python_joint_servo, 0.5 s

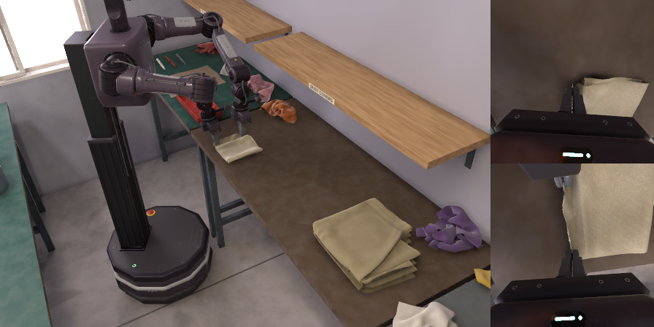R joints 79 -1 -115 94 -66 -20 157, 354 60 25, 13 1 -99, 46 -89 5, 2. L joints 85 28 -117 89 -57 -1 -2, 467 121 25, -2 -7 -100, 47 -88 5, 2. Torso joints 766. Base. Camera 649 -1664 1176, -8 80 -59, 100 5 -7
right.servo_j([1.387, -0.015, -2.003, 1.641, -1.153, -0.351, 2.741])
right.gripper.move(0.002)
left.servo_j([1.476, 0.494, -2.040, 1.550, -1.003, -0.020, -0.029])
left.gripper.move(0.002)
torso.move(0.766)
base.move(0.000, 0.000, 0.000)

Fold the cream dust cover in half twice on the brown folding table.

right.servo_j([1.446, 0.095, -1.994, 1.760, -1.106, -0.360, 2.721])
right.gripper.move(0.005)
left.servo_j([1.513, 0.412, -2.015, 1.495, -1.093, 0.027, 0.008])
left.gripper.move(0.005)
torso.move(0.765)
